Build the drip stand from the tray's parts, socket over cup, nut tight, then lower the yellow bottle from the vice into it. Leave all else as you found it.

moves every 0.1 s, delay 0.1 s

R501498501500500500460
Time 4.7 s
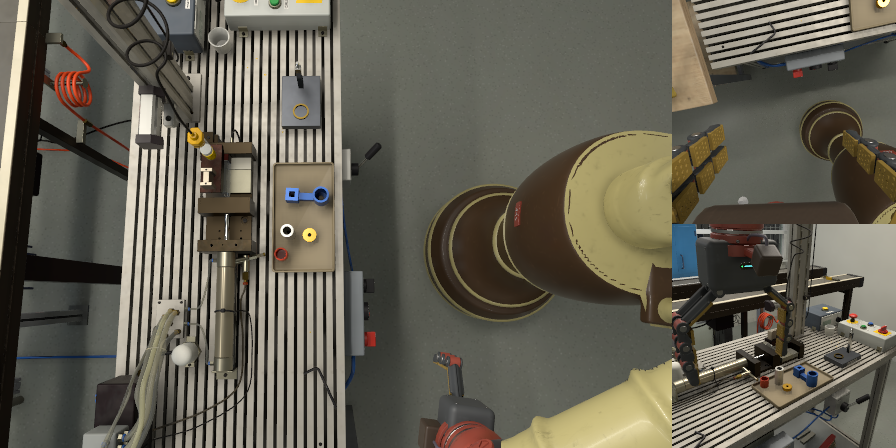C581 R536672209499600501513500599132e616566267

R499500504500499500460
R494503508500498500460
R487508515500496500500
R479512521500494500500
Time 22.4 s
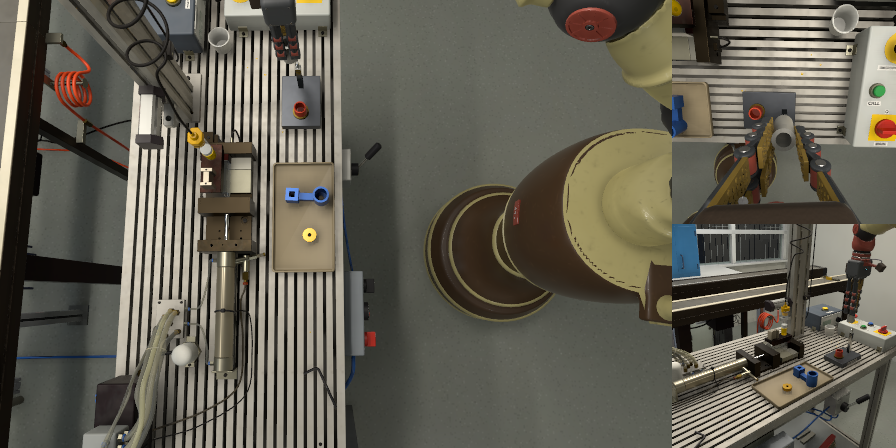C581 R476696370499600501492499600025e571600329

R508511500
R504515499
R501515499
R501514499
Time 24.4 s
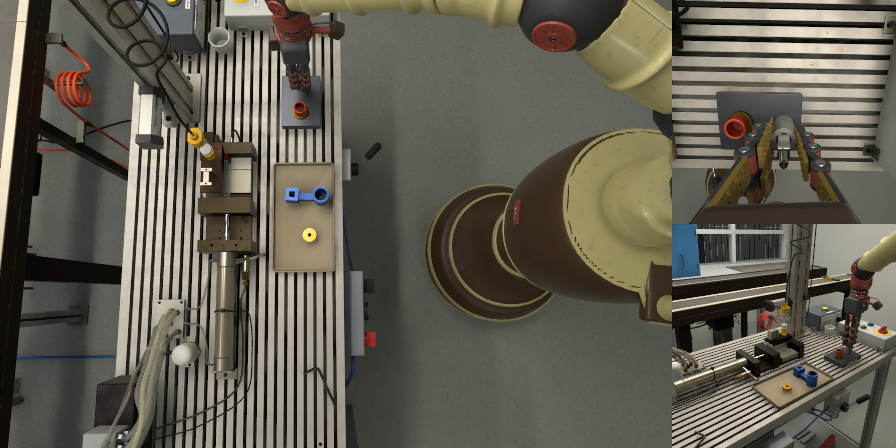C581 R479727371499600501492499600025e566610331

hold
hold
hold
R501496499
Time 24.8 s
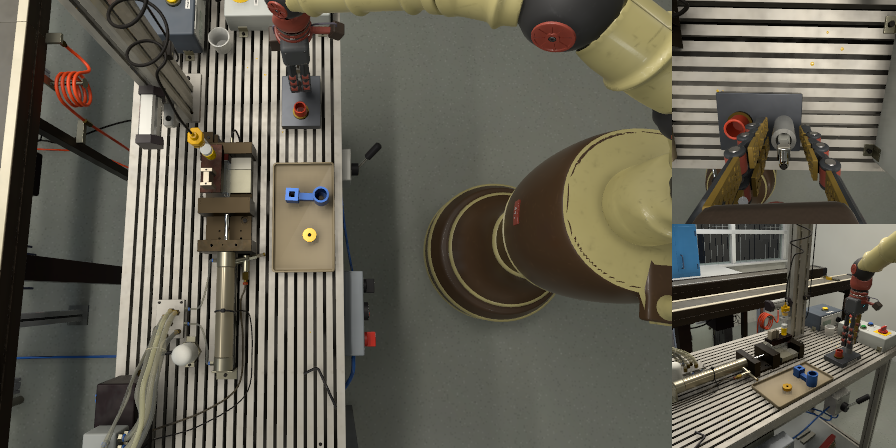C581 R479728371499600501492499600039e566610331

R501489499
R501480499
R501465499
R501454497500500500504
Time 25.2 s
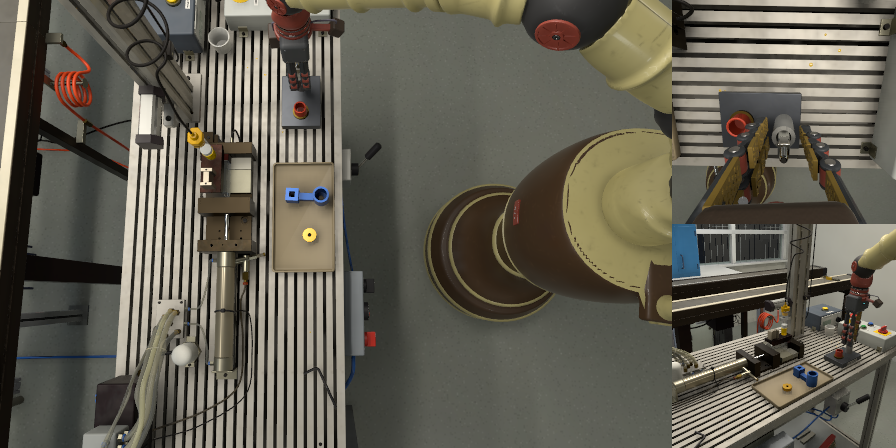C581 R479724371499600501492499600039e567608331

R500451486500501500500
R500460471
R498478455500502499500
R497495446500503499500
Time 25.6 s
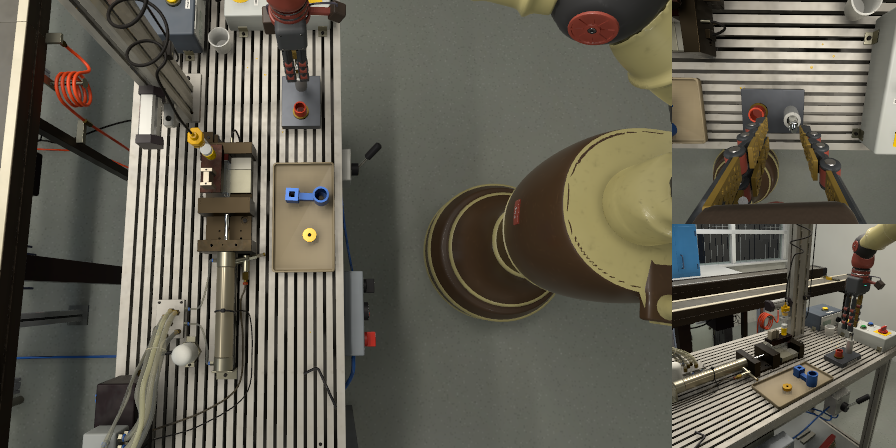C581 R479707365498600501492499600040e571599327

R497509442500503499500
R497512443500503500500
R498514444500503500500
R499513444499503500500
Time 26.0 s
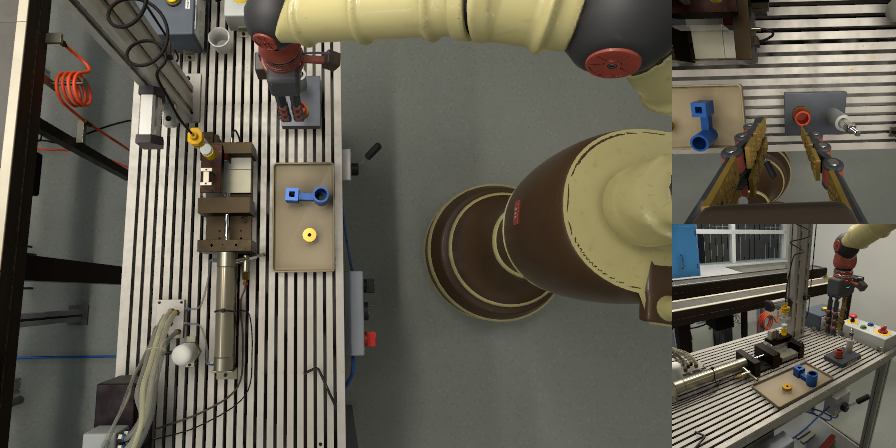C581 R477709343499600502497498600043e571596316

R499515444499503500500
R498515445499503500500
R497513448
R498513454499502500500
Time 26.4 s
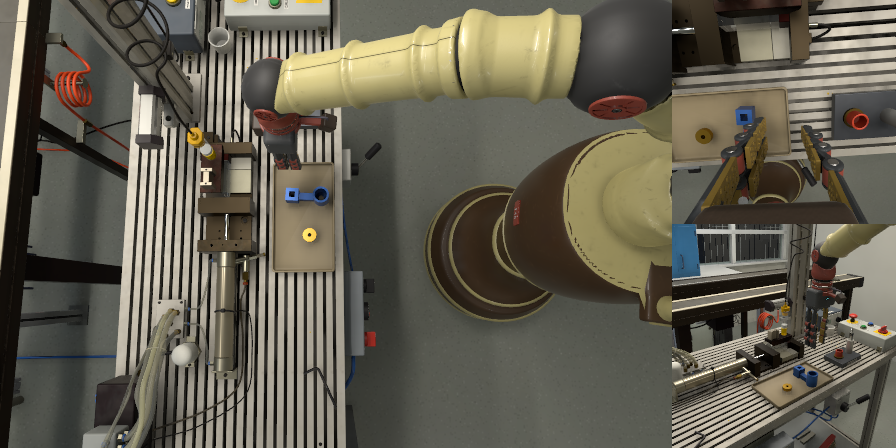C581 R475715319499600501501499600043e569597305

R500514469
R501514484500501501500
R501508496
hold
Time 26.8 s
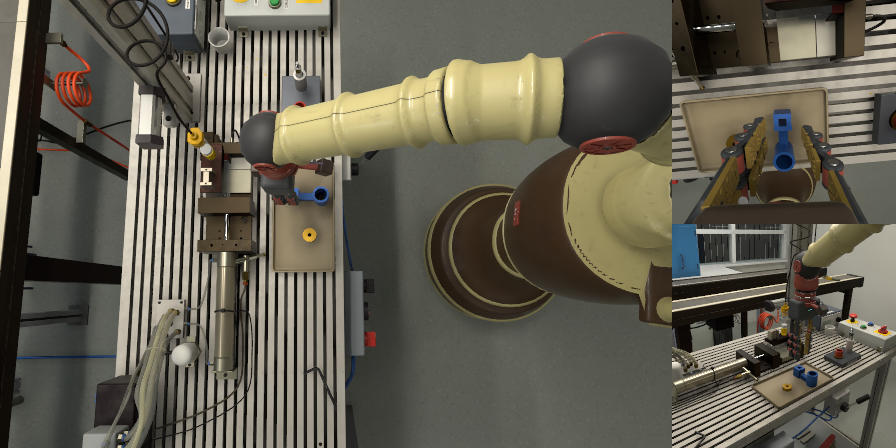C581 R474721305499600502503498600043e567599299

R501497501499500500500
hold
R501498501
hold
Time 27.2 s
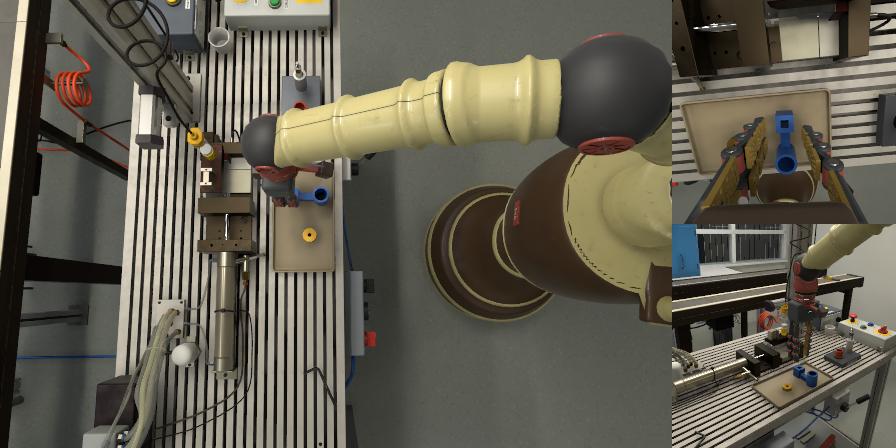C581 R474722305499600501503499600043e567599298

hold
R502498502
R502498503
hold
hold
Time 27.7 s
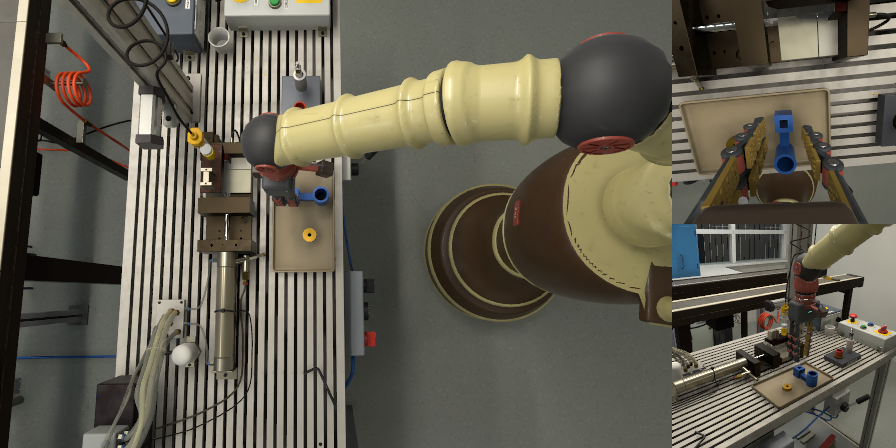C581 R474722305499600501503499600043e567599299

hold
R502503500
R502509500
R503518500
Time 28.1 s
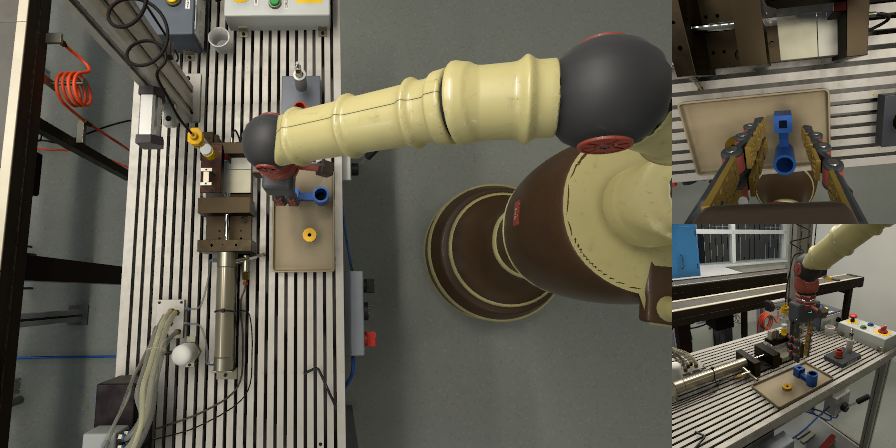C581 R475723305499600501503499600043e567599299

R502523501
R502523501
R501519501500500500460
R501513500500500501460
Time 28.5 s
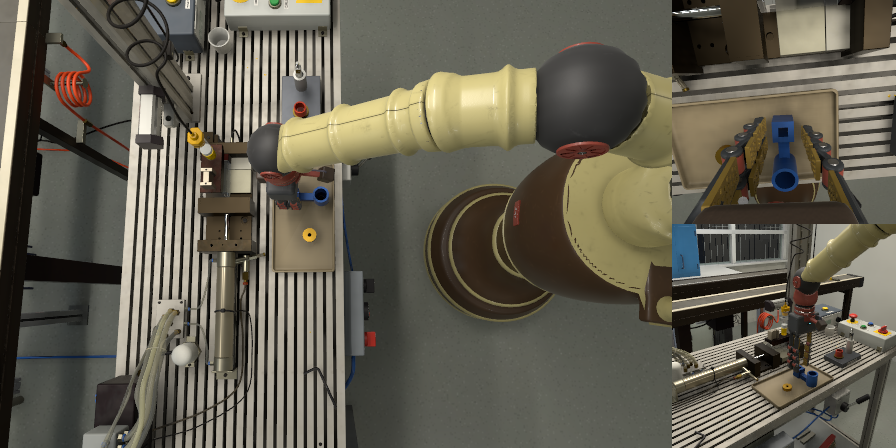C581 R475733305500600501503499600043e564604299

R502509500500500501460
R502504501
R501501501500500500460
R501499501500500500465
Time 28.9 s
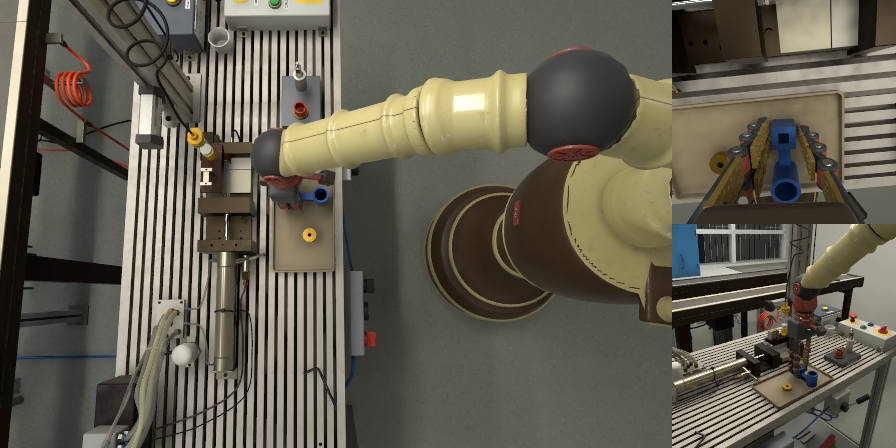C581 R475737305499600501503499600031e562606299

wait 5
R501499500
hold
hold
R501491501
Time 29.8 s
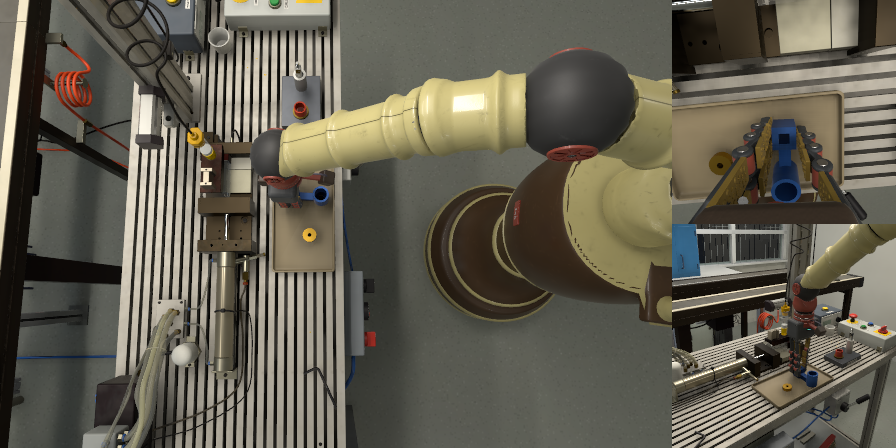C581 R475737305499600501503499600028e562606299

R501481502500502500500
R501469508500505500500
R502463516499509500500
R501466524499514500500
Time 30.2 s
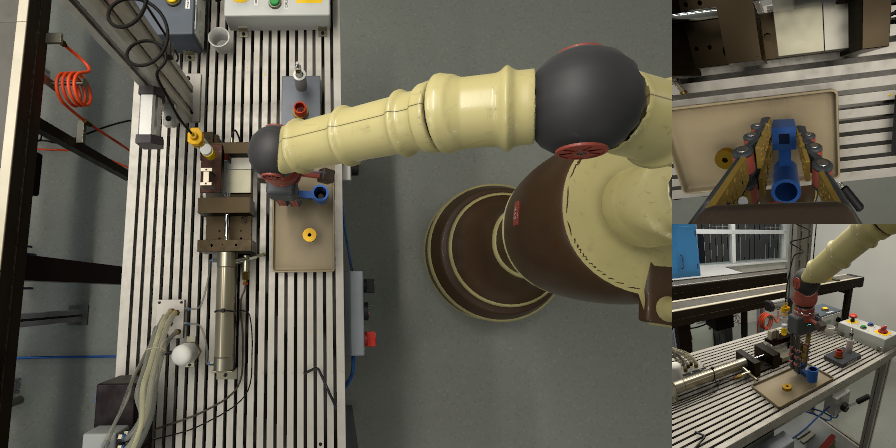C581 R475731306499600502506498600028e564603299

R501474529499518500500
R500480532500520500500
R500480532500520500500
R501479531500520500500
